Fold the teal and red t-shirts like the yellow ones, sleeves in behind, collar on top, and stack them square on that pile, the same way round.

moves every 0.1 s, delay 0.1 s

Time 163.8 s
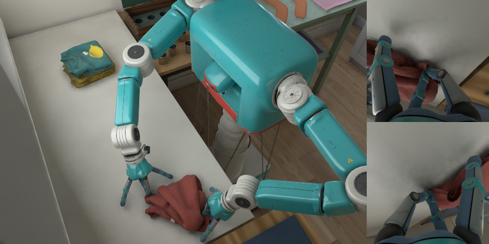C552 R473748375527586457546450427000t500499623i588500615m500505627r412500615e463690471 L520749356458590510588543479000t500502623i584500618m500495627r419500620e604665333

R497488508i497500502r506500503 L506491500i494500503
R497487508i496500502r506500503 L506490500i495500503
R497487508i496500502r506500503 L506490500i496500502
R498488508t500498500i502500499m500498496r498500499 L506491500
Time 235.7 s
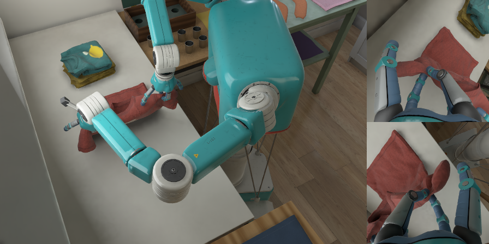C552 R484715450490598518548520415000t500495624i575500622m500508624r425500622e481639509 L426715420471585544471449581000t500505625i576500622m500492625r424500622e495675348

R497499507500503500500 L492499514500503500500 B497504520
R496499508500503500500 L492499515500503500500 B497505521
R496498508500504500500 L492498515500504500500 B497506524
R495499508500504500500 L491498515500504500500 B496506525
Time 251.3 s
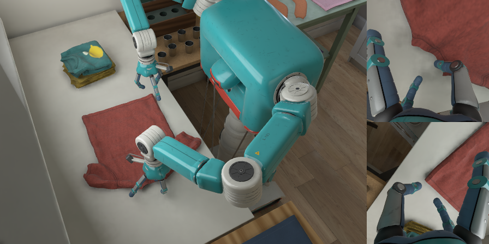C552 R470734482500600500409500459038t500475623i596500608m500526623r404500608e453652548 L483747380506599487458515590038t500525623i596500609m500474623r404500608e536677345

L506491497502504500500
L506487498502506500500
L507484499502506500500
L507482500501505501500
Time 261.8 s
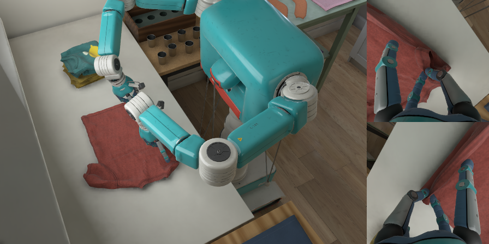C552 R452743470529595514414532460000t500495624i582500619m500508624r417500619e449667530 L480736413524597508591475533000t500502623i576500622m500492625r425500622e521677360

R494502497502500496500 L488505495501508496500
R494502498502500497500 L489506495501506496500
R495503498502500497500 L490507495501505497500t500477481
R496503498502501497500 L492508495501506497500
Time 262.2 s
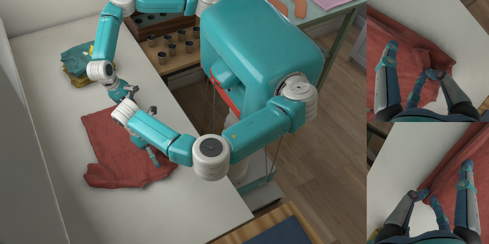C552 R450744468535592517416538462000t500495624i582500619m500508624r417500619e449670526 L475739411531595508592468523000t500501623i576500622m500492625r425500622e518680365

R497503498501501498500r498500499 L493507497500505497500
R497503499501500498500 L494506498500505497500
R497502499502500498500 L495506498501504498500
R498502499501500498500 L495506498501503498500
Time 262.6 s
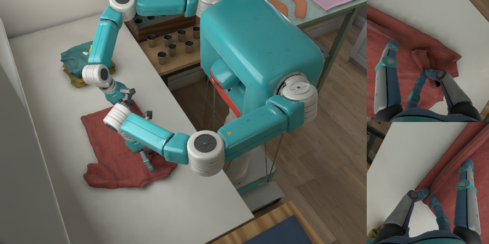C552 R448746468538591519417542463000t500495624i582500619m500508624r416500618e449673523 L472743410535593506592464516000t500501622i576500622m500492625r425500622e515682370

R499501500 L497503499500502499500
L500500500
hold
L501498500500500500500
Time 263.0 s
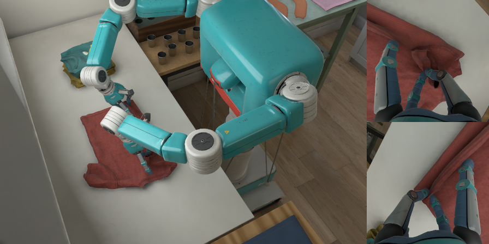C552 R448747467539590519418543463000t500495624i583500619m500508624r416500618e449673523 L471744409537593506592463514000t500501622i576500622m500492626r425500622e514683371

hold
hold
hold
hold
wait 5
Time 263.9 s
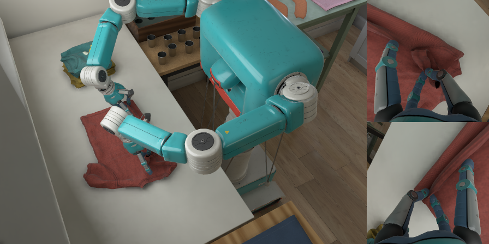C552 R448747467539590519418543463000t500495624i583500619m500508624r416500618e449673523 L471744409537593506592463514000t500501622i576500622m500492625r425500622e514683371

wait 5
R502499501 L500499500
R504499502 L498499500
R505499503 L497499499500500499500
R506499503 L497499498
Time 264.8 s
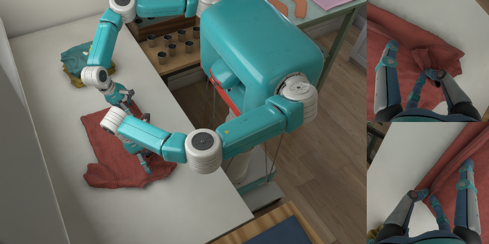C552 R449747468539590519418543463000t500495624i583500619m500508624r416500618e449673524 L470744409537593506592463514000t500501622i576500622m500492625r425500622e514683373

R506499503e500495502 L497500498
R506499503 L497500499500500499500
R506498503 L498499499
R505499502 L498498500
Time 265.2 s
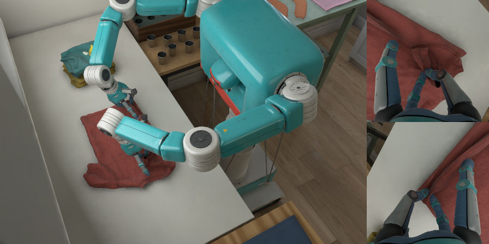C552 R451747469539590519418543463000t500495624i583500619m500508624r416500618e449672525 L469744408539592506591461514000t500501622i576500622m500492625r425500622e513684375

R503499501
L500499500
L501499500
hold
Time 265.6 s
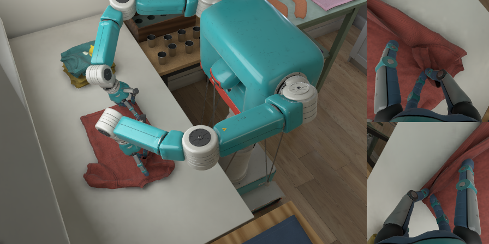C552 R452747469539590519418543463000t500495624i583500619m500508624r416500618e449672525 L468744408539592506591461514000t500501622i576500622m500492625r425500622e513684375

hold
R500498500500500501500i503500498m500464469 L500499500500500501500t500478483m500538467
R499498500500500502500t500515488i504500497m500474480r497500498 L499499500500500502500t500488489i505500497m500527478r494500498
R499499499499500502500t500495497i509500493m500498494r496500497 L499498499499499502500t500509499i512500493m500503493r488500494
R498499499498500503500t500482499i508500494m500516498r490500492 L498498499499499502500t500521501i519500487m500485498r485500491
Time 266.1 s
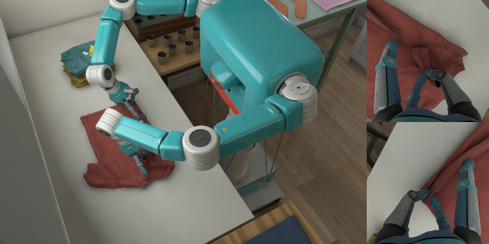C552 R451747469537591519417542463000t500494624i584500618m500508624r415500617e449671525 L468745408537593506592463514000t500502622i577500621m500492625r422500621e513684374

R497499499498500503500t500482500i513500489m500520500 L497499499500499503500t500521501i516500489m500480498r485500490
R496499498498500504500t500481501m500521502 L497499499500499504500t500521501i511500492m500479500
R495499497498500505500t500491500m500511501r494500495 L496499498499499504500t500510501m500489501r493500494
R494498497497500506500t500497500m500503500r494500495 L494499498498499505500t500504501m500496501
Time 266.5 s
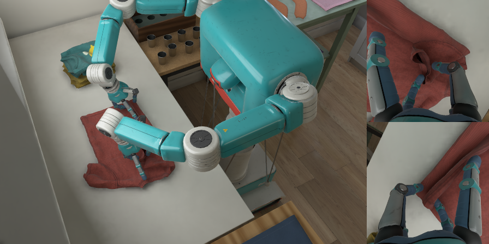C552 R449747468532593516415536462037t500475623i592500612m500525623r409500613e449670526 L466745407533594506593467516036t500525623i595500609m500475622r406500611e513683373

R493499496496500507500i505500495 L492499497498498507500m500500501r498500498
R491499495496500507500i503500497r497500497 L491499495498497508500t500499500
R489499494496500508500i503500497 L489500494498497509500
R488499494496500508500 L487500495498497509500
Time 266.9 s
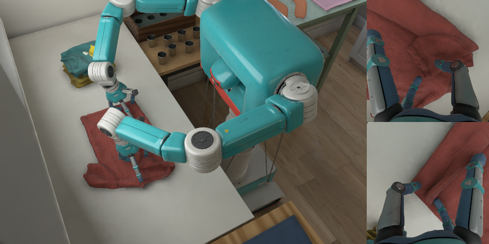C552 R445747466523597511412525460039t500474623i593500611m500526623r404500609e449669527 L462745405522597504595478520040t500526623i596500609m500474623r404500608e514682371

R488499494496500508500 L487500495498497509500
R487499494496500508500 L488499494498497509500
R487498493496500507500 L488499494498497509500
R487498493497500506500 L487498494497497509500
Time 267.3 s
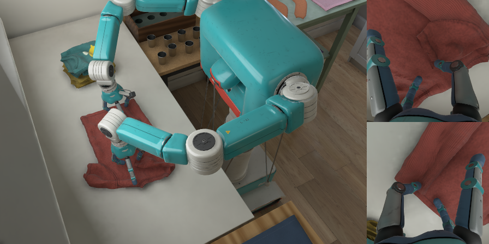C552 R439748463511599505409512459039t500474623i593500612m500526623r404500608e449668527 L455746403508600502596491525039t500526623i596500609m500474623r404500608e515681370

R488498494497500506500 L488498495497498508500
R489498494497500505500 L489497495498498508500
R491497495498500504500e500495497 L491497496498498507500
R493496496498500504500 L493496497498498506500
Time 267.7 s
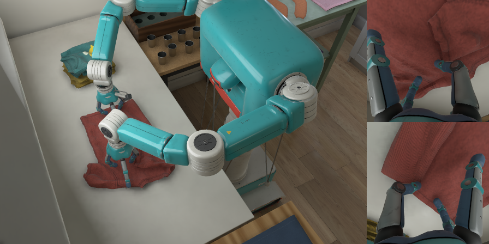C552 R433747460503600501409503459039t500474623i593500612m500526623r404500608e449667526 L449745401496600499596504529039t500526623i596500609m500474623r404500608e516681369

R494492497 L494492497498498505500
R495488498 L495488497499499503500
R496483498 L496484498499500502500
R497481499 L497482498499499502500
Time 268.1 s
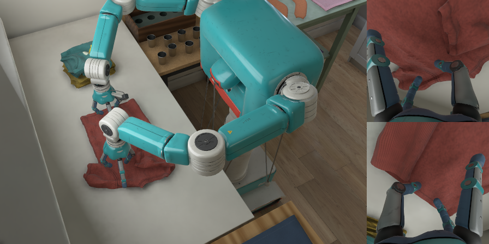C552 R430744459500600500409500459039t500474623i593500612m500526623r404500608e449665525 L446742399490599497595510530039t500526623i596500609m500474623r404500608e516678368

R498480499 L497480499500499502500
R499480499 L498481500500500502500
R499481499 L499482500499500502500
R499483500 L500484500
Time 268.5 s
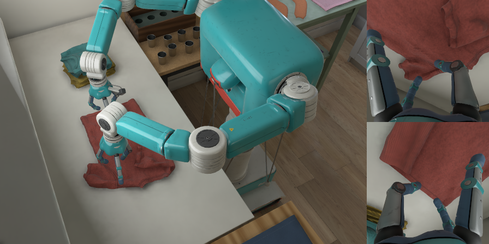C552 R429736458500600500409500459039t500474623i593500612m500526623r404500608e450661526 L445734399487599496594514531039t500526623i596500609m500474623r404500608e516674368

R500490500 L500490500500500501500
R501496500
hold
hold
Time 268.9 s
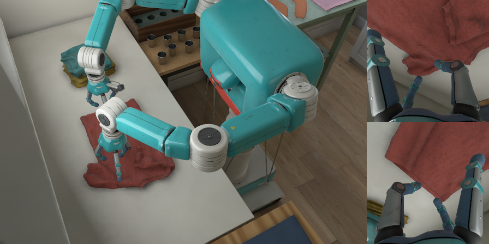C552 R429733458500600500409500459039t500474623i593500612m500526623r404500608e450660526 L444731398486599496594515531039t500526623i596500609m500474623r404500608e516673367

L502498500
R502498499 L504498500500499500500 B501500498
R504498498500499500500 L506499499 B503500495
R507499498 L508499499500499500500 B506500490
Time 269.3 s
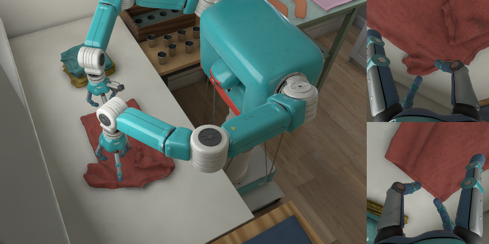C552 R429732458500600500409500459039t500474623i593500612m500526623r404500608e450660526 L445731398486599496594515532039t500526623i596500609m500474623r404500608e516673366

R509499499500499500500 L510499500 B508500485
R510498499500499500500 L513498499500499500500 B509499482
R512498496500498500500 L516499497500498500500 B510498481
R513498492500497500500 L519499494500497500500 B512497481
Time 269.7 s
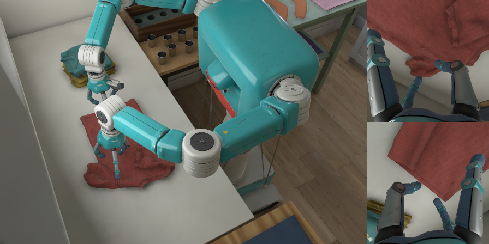C552 R429732462500600500408500462039t500474623i593500612m500526623r404500608e450660529 L443731402486599496595515528039t500526623i596500609m500474623r404500608e510672362

R514499489500496500500 L522499491500496500500 B513496482
R514499487500496500500e502496489 L523499489500496500500 B513495484
R514499485500495500500 L524499488500495500500 B512494485
R514498485500495500500 L524498488500495500500 B512493487
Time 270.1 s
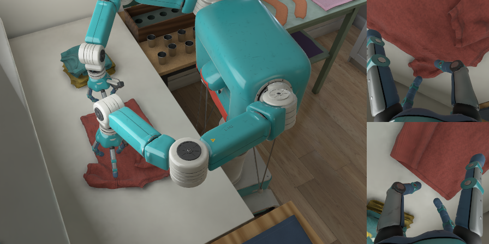C552 R429732462500600500407500462039t500474623i593500612m500526623r404500608e449659530 L442731402485599496595515528039t500526623i596500609m500474623r404500608e503671355

R513498486500496500500 L522498489500496499500e514494484 B511492489
R511499488500496500500 L519499490500496499500 B510492492
R510499489500496500500 L517498491500496500500 B508491493
R507498491500497500500 L514499493500497500500 B507490495
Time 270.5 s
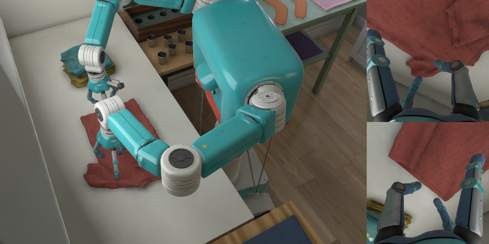C552 R429733460500600500408500460039t500474623i593500612m500526623r404500608e448659528 L443731400486599496594515530039t500526623i596500609m500474623r404500608e499669349

R505498494 L509498495500498500500 B505490496
R502499497500499500500 L505498497
R501498498 L504498498
R501498498 L502499499500499500500
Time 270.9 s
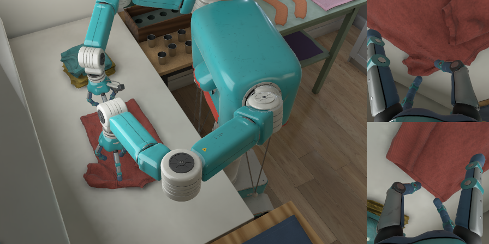C552 R429732458500600500409500459039t500474623i593500612m500526623r404500608e447659527 L445731399486599496594515531039t500526623i596500609m500474623r404500608e500669346

hold
hold
R501499501
hold
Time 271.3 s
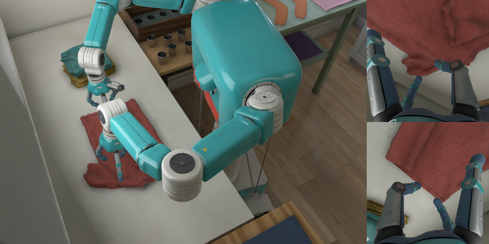C552 R429732458500600500409500459039t500474623i593500612m500526623r404500608e447659526 L445731399486599496594515532039t500526623i596500609m500474623r404500608e500669346

hold
hold
R496499499 L496499499500502499500 B500500500
R491499498 L490498498500505498500
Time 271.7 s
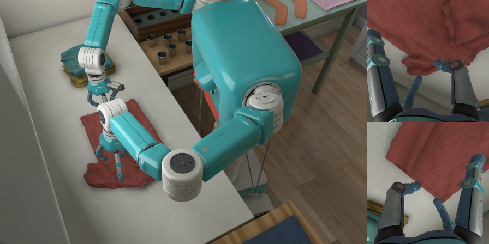C552 R429733458500600500409500459039t500474623i593500612m500526623r404500608e448659526 L444731398487599496594514531039t500526623i596500609m500474623r404500608e500669347

R488499497500499499500 L487498498501507497500
R485500495 L483500497501508496500
R484501494501500499500 L482501497501509495500
R484500495 L483500497500509495500
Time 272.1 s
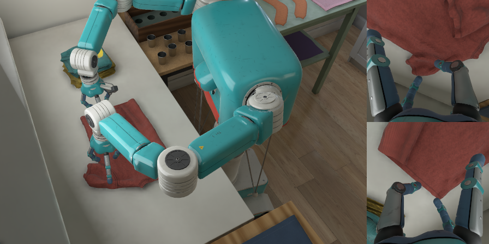C552 R422733456502600501409502459039t500474623i593500612m500526623r404500608e447663522 L437732397493600498598508519039t500526623i596500609m500474623r404500608e496671351

R484501495500499499500 L483500497500510495500
R485503494500499499500 L482501497501510495500
R486504494501499499500 L483503497501510495500
R487504494501499498500 L485504496500510495500
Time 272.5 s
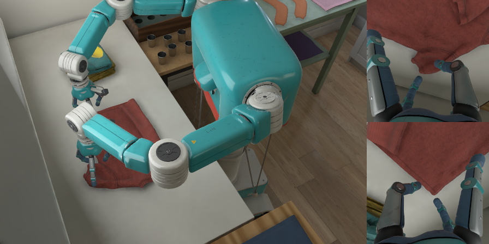C552 R415735454504600502410504457039t500474623i593500612m500526623r404500608e448667516 L429733396501600500600499504039t500526623i596500609m500474623r404500608e491673358

R489507494501500498500 L487507497500509495500
R490509495502500498500 L489510498500507495500
R492508496502499498500 L491512498500506496500
R495507497501499498500 L493510498500505497500
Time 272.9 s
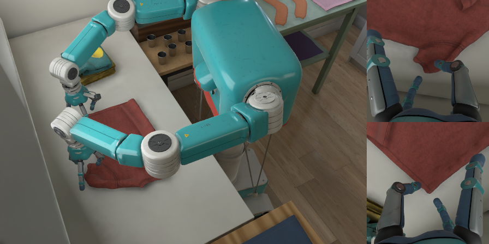C552 R410739452508600504410509457039t500474623i593500612m500526623r404500608e450673507 L424738395508600500599492492039t500526623i596500609m500474623r404500608e486677367

L497505499
R500500500 L500501500499501500500
hold
hold
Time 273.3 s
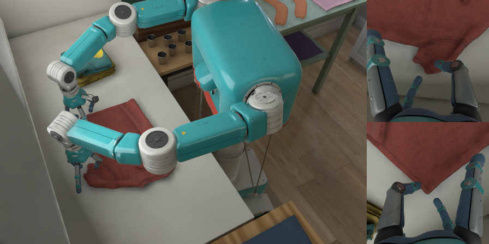C552 R409740451509600504410510457039t500474623i593500612m500526623r404500608e450675505 L423740395510599499599490490039t500526623i596500609m500474623r404500608e485678369

hold
hold
R500501501 L500500498
R499504501 L499503495
R499506500 L499507494
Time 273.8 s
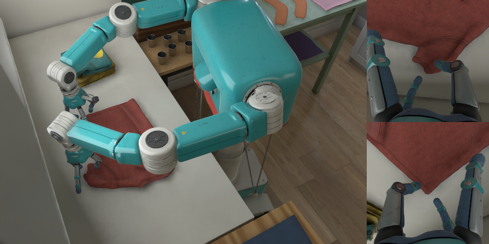C552 R409741451509600504410510456039t500474623i593500612m500526623r404500608e451676504 L423741394510600499599490490039t500526623i596500609m500474623r404500608e485678369

R499508500 L499509494
R500509501 L500510495
R500509501 L500511497
R501509500 L501511498
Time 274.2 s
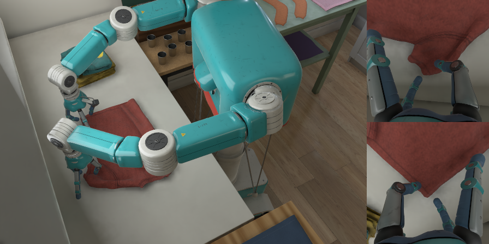C552 R408746451509600504410510457039t500474623i593500612m500526623r404500608e451679503 L422746392510600499599490490039t500526623i596500609m500474623r404500608e485681370

R501509500 L502510500
R501507500 L502509500
R501505501 L502507501
R501502501 L502503501
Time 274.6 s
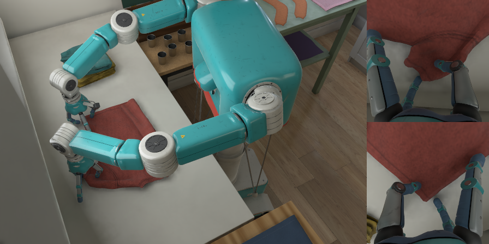C552 R409750451509600504410510456039t500474623i593500612m500526623r404500608e451681503 L422750391510600499599490490039t500526623i596500609m500474623r404500608e485684370

hold
Rm500500501
hold
Rt500504500m500497501 Lt500495500m500504500
R502500501m500496500 L501500500m500505500
R503501501t500504500m500495500 L502501500t500495500m500505500
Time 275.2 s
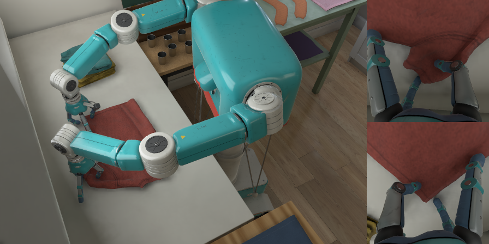C552 R409749451508600504410509457036t500475623i593500612m500525623r404500608e451681503 L423751392510600499599490490036t500524623i596500609m500475623r404500608e485684370

R503501501t500505500m500495500 Lt500495500m500505500
R503500502 L503500500t500495500m500505500
R503500502t500504500m500496500 L503500500t500495500m500505500
R503500501t500505500m500496500 L503500499t500495500m500505500
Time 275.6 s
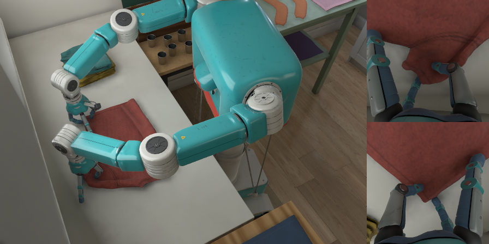C552 R409750452508600504410509457026t500481623i593500612m500519623r404500608e451681504 L423751392509600499599490490024t500518623i596500609m500481623r404500608e486684369

R503500501 L503500499t500495500m500504500
R503500501t500505500m500497501 L503500500t500494500m500504501
R503500501t500505500m500497501 L503500500t500494500m500504501
R503500502t500505500m500497501 L503500500t500494499m500504500
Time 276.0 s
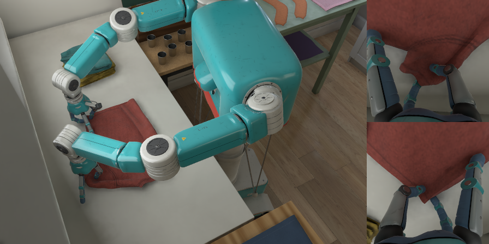C552 R410750452508600504410509457017t500486623i593500612m500515622r404500608e450681506 L424751391510600499599490490013t500512624i596500609m500486623r404500608e486684367

Rt500505500m500496501e499497500 L503501500t500494500m500505500
R502501501t500505500m500496501 Lt500494500m500505500
R503501501t500505500m500496501 L502500500t500495500m500505500
Rt500505500m500495500 Lt500497500m500506500
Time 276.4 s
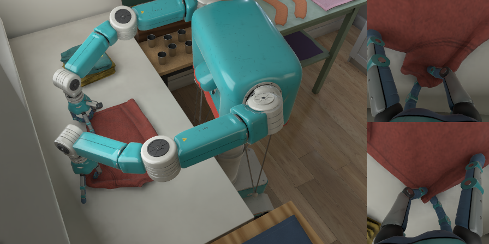C552 R411750452508600504410509457006t500491623i593500612m500511623r404500608e450679506 L425751391510600499599490490003t500506624i596500609m500490624r404500608e486684367

Rt500505500m500495500 Lt500500499m500507499
Rt500506500m500494500 Lm500508501
Rt500501499m500494499 Lt500493496m500512497
Rt500504498m500494499 Lt500482490i496500503m500521485r503500503
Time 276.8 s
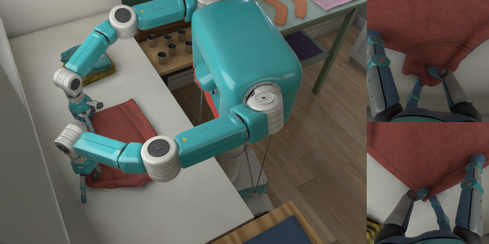C552 R411749453508600504410509457002t500494625i593500612m500509625r404500608e450679506 L425751391509600499599491490002t500508625i596500609m500494626r404500608e486683367

Rt500514492i502500498m500482490r502500502 L502503500t500473482i495500504m500531471r505500504
Rt500523485i499500500m500472479r505500504 Lt500470479i495500504m500534466r505500504
Rt500529479i497500502m500465469 Li495500504m500535467r505500504
Ri496500503r505500504 Lt500473480i495500504r505500504
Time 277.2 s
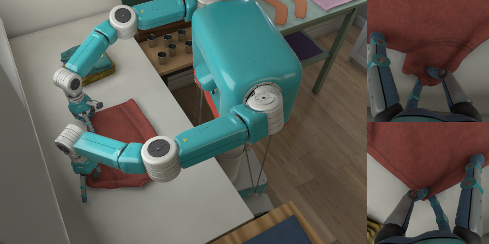C552 R411750453508600504410509457000t500494625i590500613m500507625r406500610e450679506 L425751391509600499599491490000t500505624i592500612m500492625r408500612e487684366

Ri497500502r505500504 Li495500504r505500504
R502500501500500500500r505500504 L502498501500499501500i494500504r506500504
R503497501499500501500i499500500r506500504 L503494502500498502500i494500504r506500504
R503494501499500503500r506500504 L504489503501497504500i494500504r506500504
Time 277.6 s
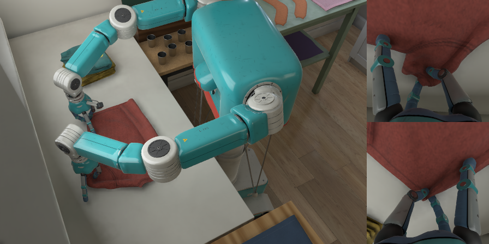C552 R411750453508600504410509457000t500494625i584500618m500508624r412500615e449678508 L426750391509600499599491491000t500504624i586500617m500491625r414500616e487683365

R504491502498500504500r506500504 L506485504501496505500i494500503r506500503
R504489502498500504500r506500503 L506484503500496505500i496500502
R504490502498500503500r506500503 L505485503500496505500
R503492502498500503500 L505487502500497504500i497500501r504500502
